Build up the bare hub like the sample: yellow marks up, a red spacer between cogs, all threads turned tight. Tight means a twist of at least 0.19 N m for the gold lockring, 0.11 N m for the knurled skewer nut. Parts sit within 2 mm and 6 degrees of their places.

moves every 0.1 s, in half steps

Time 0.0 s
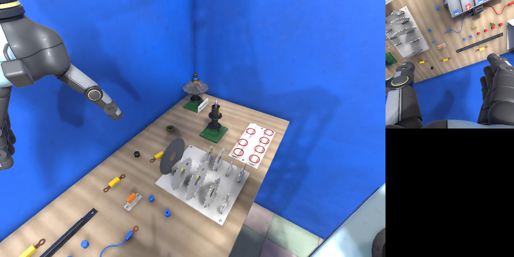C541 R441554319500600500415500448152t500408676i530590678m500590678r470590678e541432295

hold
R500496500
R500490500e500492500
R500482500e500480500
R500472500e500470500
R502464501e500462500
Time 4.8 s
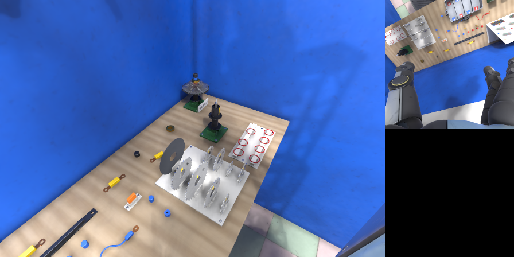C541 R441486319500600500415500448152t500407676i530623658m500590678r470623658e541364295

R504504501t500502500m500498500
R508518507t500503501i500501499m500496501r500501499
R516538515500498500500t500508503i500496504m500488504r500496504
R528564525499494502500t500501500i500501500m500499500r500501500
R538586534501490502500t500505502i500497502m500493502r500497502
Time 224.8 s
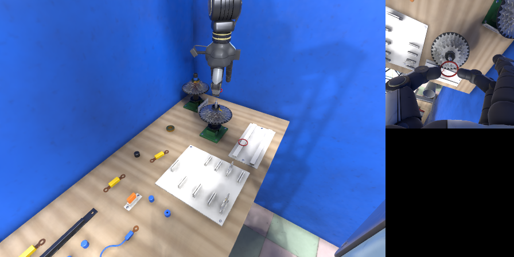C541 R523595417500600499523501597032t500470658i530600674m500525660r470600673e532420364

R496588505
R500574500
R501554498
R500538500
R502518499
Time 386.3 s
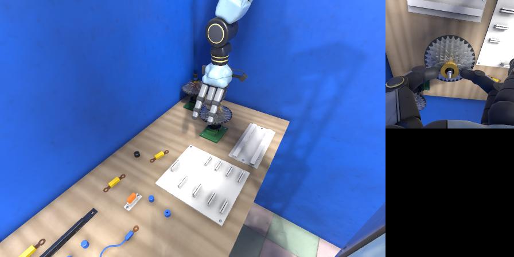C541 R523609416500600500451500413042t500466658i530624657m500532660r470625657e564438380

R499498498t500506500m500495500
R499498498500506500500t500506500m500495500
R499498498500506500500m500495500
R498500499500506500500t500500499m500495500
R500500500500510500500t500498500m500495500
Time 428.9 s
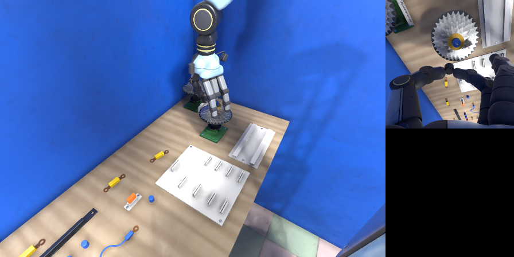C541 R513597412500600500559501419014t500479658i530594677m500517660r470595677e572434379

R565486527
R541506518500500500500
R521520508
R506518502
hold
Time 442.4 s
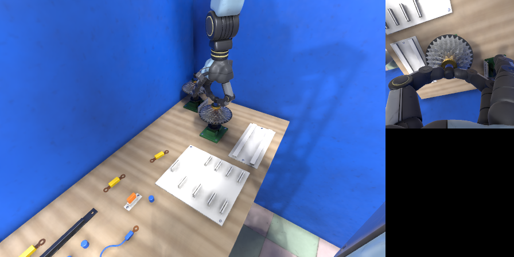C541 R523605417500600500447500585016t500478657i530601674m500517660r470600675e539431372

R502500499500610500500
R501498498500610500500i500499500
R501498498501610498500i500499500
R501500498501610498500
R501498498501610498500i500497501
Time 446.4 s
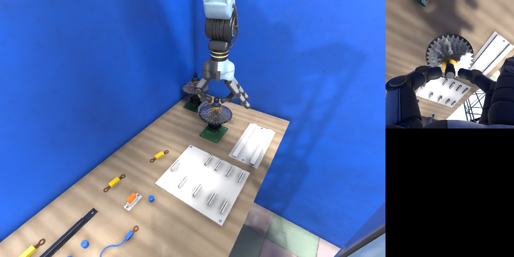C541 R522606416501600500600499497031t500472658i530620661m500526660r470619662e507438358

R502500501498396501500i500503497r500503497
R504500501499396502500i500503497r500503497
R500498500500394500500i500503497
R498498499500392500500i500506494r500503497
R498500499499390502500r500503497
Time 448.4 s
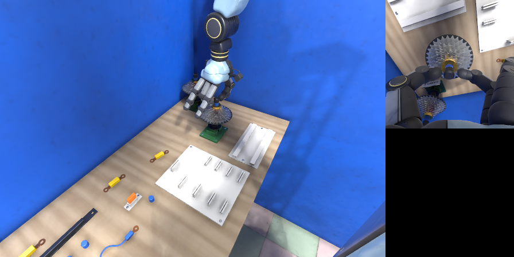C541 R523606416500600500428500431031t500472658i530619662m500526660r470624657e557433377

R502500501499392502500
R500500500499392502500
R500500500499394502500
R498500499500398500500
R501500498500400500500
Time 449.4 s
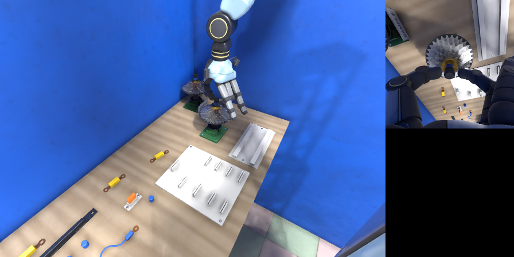C541 R523606416500600500559500419031t500472658i530619662m500526660r470624657e580442382

hold
hold
R502498499500504500500t500503500m500497500
R502498499500506500500t500506500m500493500
R502498499500506500500t500509500m500490500
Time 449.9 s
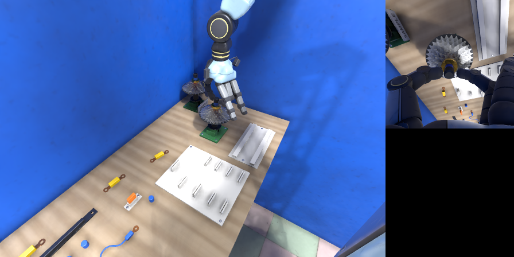C541 R523605416500600500557500418024t500475658i530619662m500522660r470624657e580441382

R501500498500506500500t500511500m500489500
R500500500498506499500t500499499i500505495m500499499
R501500498498510499500t500501497i500503498m500495496r500495504
R501502498500530500500t500505495i500499501m500488492r500493506
R501500498500554500500t500508495i500495504m500486492r500492506
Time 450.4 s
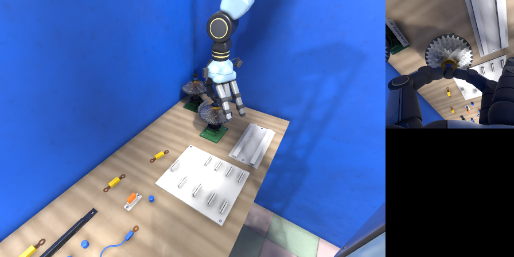C541 R523606416500600500543500410017t500477657i530619662m500517659r470619661e578441382

R498498499500578500500i500492506m500488493r500492506
R500498500501592498500t500511496i500492506m500485493r500492506
R500498500501600498500i500494504r500492505
R498498499500602500500i500494504r500492505
R500498500500606500500i500495503r500492505
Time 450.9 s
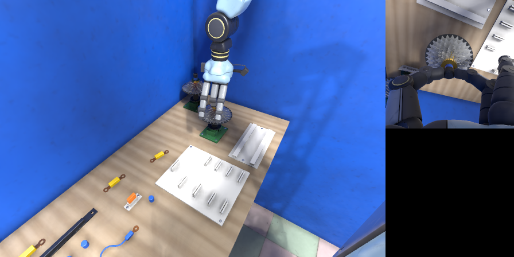C541 R523606416500600500460500408015t500478657i530609670m500517659r470608669e567436379

R500500500500608500500i500494503r500492505
R498500499501608498500t500510495i500495503r500492505
R498500499501608498500i500495503r500492504
R500500500500608500500i500494503r500494503
R500498500500608500500i500497502
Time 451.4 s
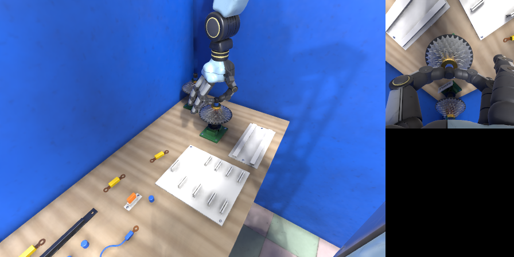C541 R523606416499600500402499482015t500479657i530600674m500517659r470597675e553432376

R500500500500608500500
R500500500501610498500i500498501r500498501
R500500500501610498500i500500499
R500500500501608498500
R500500500500608500500i500499500
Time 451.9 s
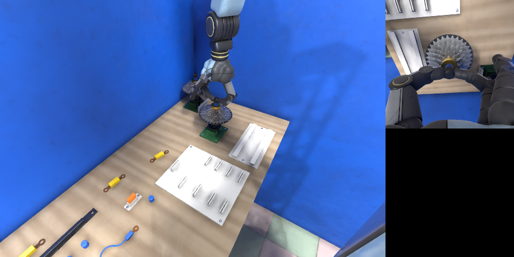C541 R523606417500600500431500572015t500479657i530600674m500517659r470595676e540431372

R500500500500608500500i500496502
R500500500500608500500
R500500500500608500500
R500500500500608500500
R501500498501608498500
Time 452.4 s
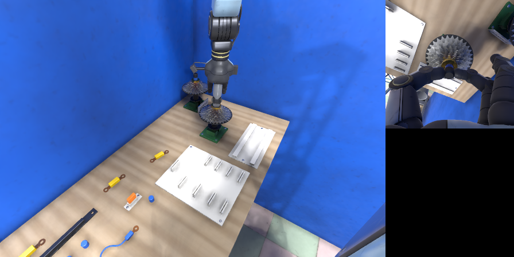C541 R523606417499600500522500598015t500479657i530596676m500517659r470595676e530432368

R501500498501608498500
R501500498500610500500
R501500498500610500500
R501500498500608500500
R501500498501606498500
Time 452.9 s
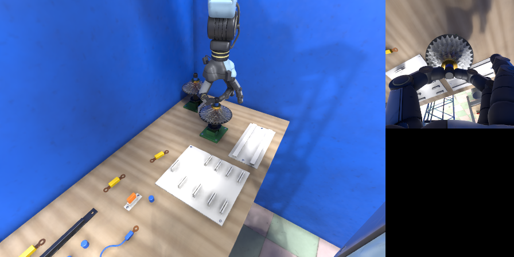C541 R523606416500600500593500536015t500479657i530596676m500517659r470595676e516435362

R501500498500604500500
R501500498500602500500
R501500498500600500500
R501500498501600498500
R499500498501598498500
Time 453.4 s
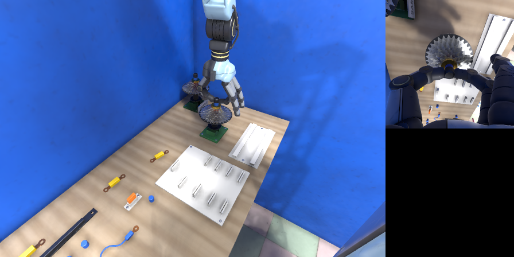C541 R523606416500600500585500447015t500479657i530596676m500517659r470595676e504440356

R499500498500594500500
R498500499502592501500
R500500500502592499500
R501500498501592498500e440546462
R501500498500594500500e415576442
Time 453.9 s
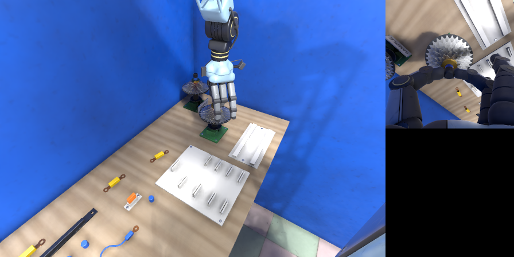C541 R522606416500600499518499402015t500478657i530596676m500517659r470595676e493447349

R498500499502586501500e421580441
R498500499502572499500
R500500500500550500500e482522484
R500500500500524500500
hold
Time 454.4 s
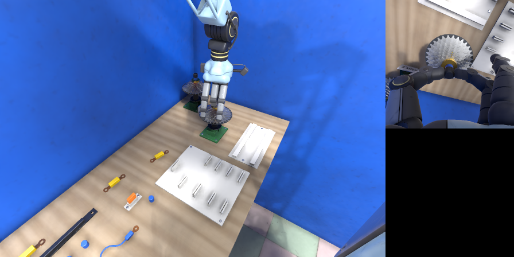C541 R522606416500600500471500404015t500478657i530596676m500517659r470595676e482459341

hold
R500498500500496500500t500508496i500499500m500487494
R500498500500494500500t500503499m500495498
R500500500500494500500t500499500i500501500m500499500
R500500500500490500500i500501500m500501500
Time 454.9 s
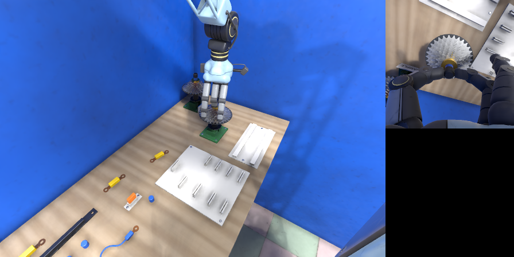C541 R522606416500600499475499403018t500477658i530596676m500518660r470595676e482459341

R500500500500470500500t500499500
R500500500500446500500m500501500
R502502499500426500500t500498499m500502499e542452533
R502502499500414500500t500493499i500508496m500507499r500509496e577418556
R501498502500406500500t500493500i500516491m500507500r500517491e580424555
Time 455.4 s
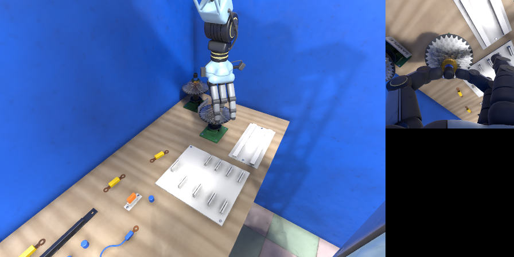C541 R522606416500600500532500405026t500473657i530600674m500523659r470599675e491449348

R499496502500404500500t500495501i500521487m500505501r500522486
R496498499498406499500t500500501i500519487r500518487
R498500499498406501500i500513490r500512491
R502500501499406502500i500508493r500508493
R504498501499406502500t500501500r500505496
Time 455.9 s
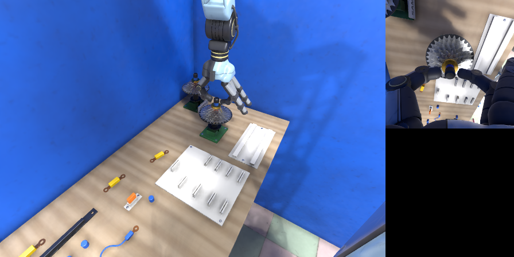C541 R522606416500600500593500463031t500471658i530621660m500526660r470622659e503440356

R501500498500404500500i500504496
R498500499500398500500
R500500500500394500500
R502500501498392499500
R501500498498392499500
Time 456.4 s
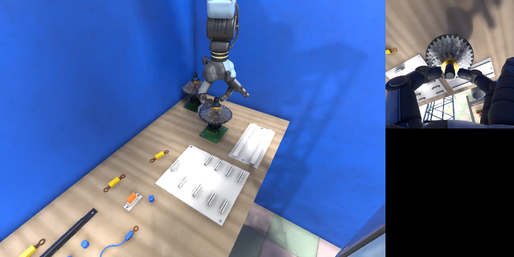C541 R523606416501600500585499553031t500472658i530621661m500526660r470624657e515435362

R500498500498394501500
R501500498499394502500
R502500501499392502500
R500500500500392500500e542494519
R500498500500394500500
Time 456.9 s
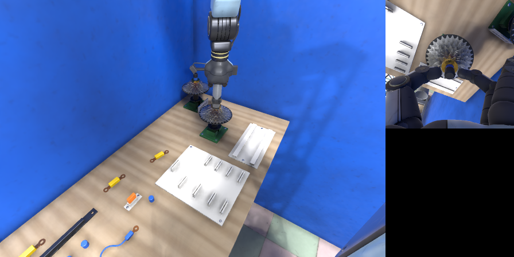C541 R523606416500600501504499600031t500472658i530621661m500526660r470624657e528432368

R501500498498394499500
R502500501498392499500
R500500500499392502500
R500500500499394502500
R502500501500394500500
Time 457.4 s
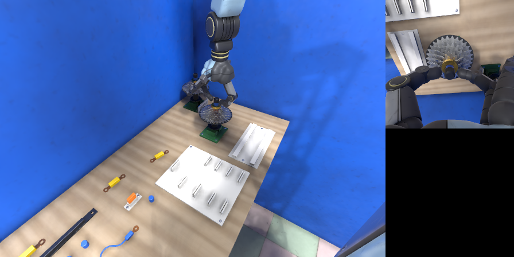C541 R523606416500600500419500559031t500472658i530621661m500526660r470624657e540431372

R500500500500392500500
R500500500500392500500
R501500498500394500500
R501500498498394499500
R500500500498392499500
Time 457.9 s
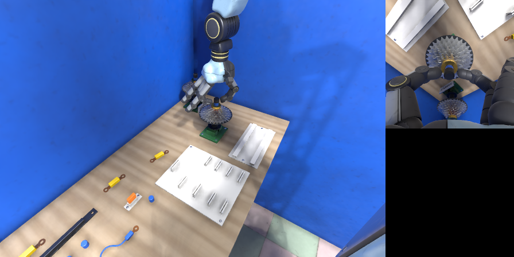C541 R523606416501600500406500466031t500472658i530621661m500526660r470624657e552432376

R501500502499392502500
R502498501499394502500e550510513
R500498500500396500500
R498500499500412500500
R498502499500434500500
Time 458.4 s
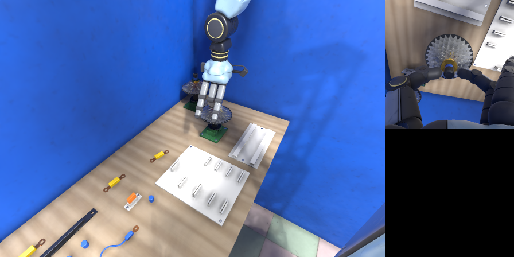C541 R523606416500600500467500406031t500472658i530621661m500526660r470624657e564435379

R502500501499464502500
hold
R500500500500500500500
hold
Rt500501500i500504496m500499500
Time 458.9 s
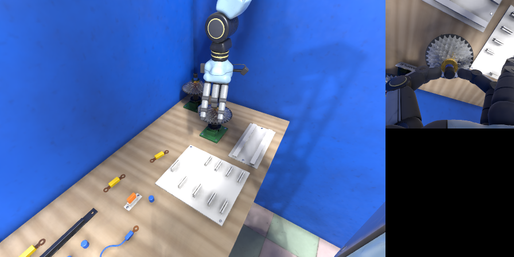C541 R523606416500600500477500403031t500472658i530621661m500526660r470624657e567436380

R501498498500502500500t500505500m500495500
R501498498500506500500t500508500m500492500
R501500498500506500500t500511500m500489500
R501500498500506500500t500500499m500499500
R501500498500506500500t500501498i500503497m500496497r500499501
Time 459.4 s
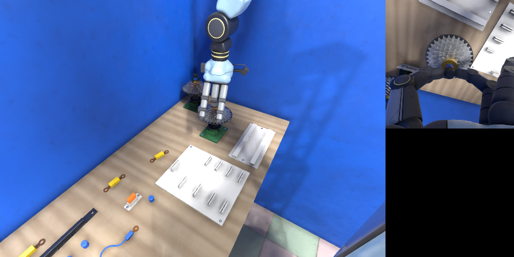C541 R523606416500600500472500404019t500477658i530620661m500520661r470624657e567436380

R499500498500510500500t500504496i500499500m500490493r500495504
R498500499500526500500t500509495i500496503m500485491r500491507
R500498500500550500500i500494504m500487493r500492507
R500498500500576500500t500510495i500496503m500485493r500492506
R498498499500594500500t500510496i500498502r500492506
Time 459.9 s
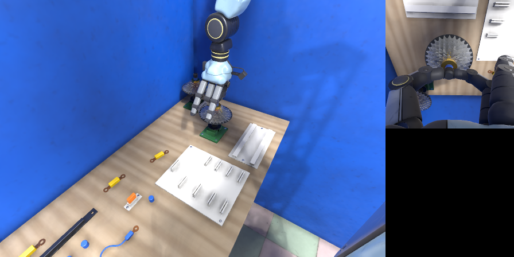C541 R523606416500600500435500424016t500478657i530608670m500517658r470614666e562435379

R498498499500602500500r500492505
R500498500501604498500i500500499r500492505
R500498500501606498500t500510495i500499500r500493504
R500498500501606498500i500496502r500492504
R500498500500604500500i500493504
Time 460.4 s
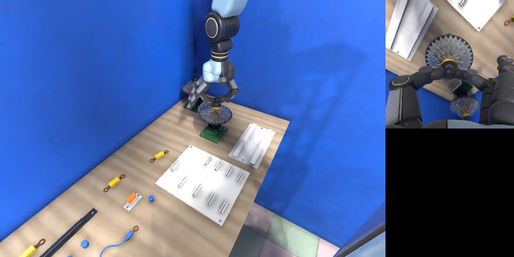C541 R523606416500600500400500509015t500478657i530606671m500517659r470602673e549432375

R500498500500604500500i500492504r500494503
R500498500500604500500i500494503r500494503
R500500500501604498500i500495502
R500500500501604498500i500495502
R502498501501604498500
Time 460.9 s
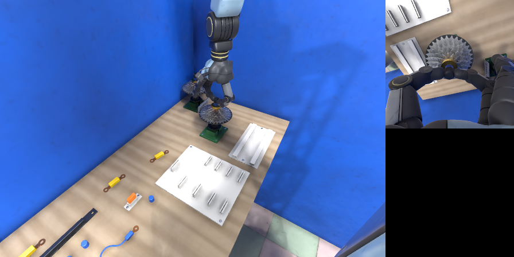C541 R523606417500600500449500586015t500478657i530597675m500517659r470595676e537432371

R502498501500604500500
R502500501500604500500
R502498499500604500500
R501498498501604498500
R501500498501604498500
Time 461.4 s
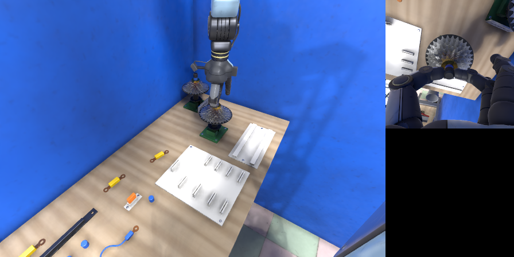C541 R523606417500600500539500592015t500478657i530595676m500517659r470595676e526433367

R501498498500604500500
R501500498500604500500
R501500498501604498500
R501498498501594498500
R501500498502580501500
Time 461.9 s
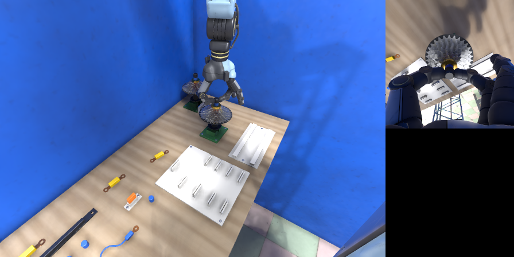C541 R523606416500600500596500527016t500478657i530595676m500518659r470595676e514436361

R501500498502564501500
R501498498500554500500
R500498500500550500500
R500500500500546500500
R500498500500536500500
